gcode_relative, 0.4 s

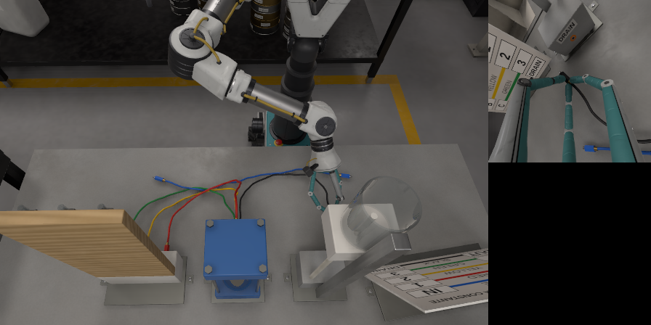R 635 54 863, 61 26 -75, -69 -28 -67, 9, tips 0 -17 200, 8 2 198, -8 2 198. Base. Camera 980 -196 1738, -50 -2 -87, -4 100 0

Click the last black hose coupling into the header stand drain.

G91 G1 X36.6 Y-31.7 Z-24.5 A-0.4 B-0.3 C-13.1 S8.0
